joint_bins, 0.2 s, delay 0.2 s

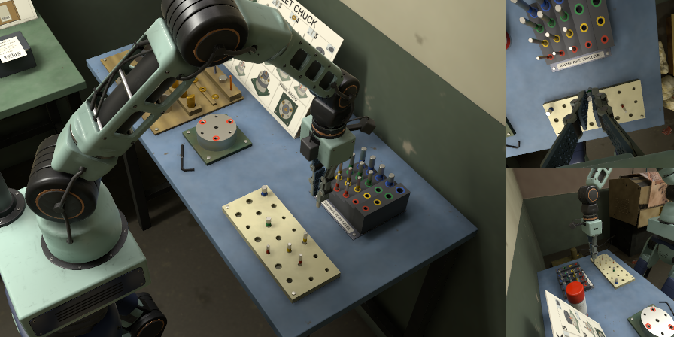R joints 29 36 26 108 -22 42 9, 497 -69 114, 0 1 -100, 0 -100 -1, 9. Torso joints 399. Base. Camera -52 -704 1080, 35 58 -74, 85 -52 -1

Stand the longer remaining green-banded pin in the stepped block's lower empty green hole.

121 147 127 89 127 147 123 0 128 128 128 128
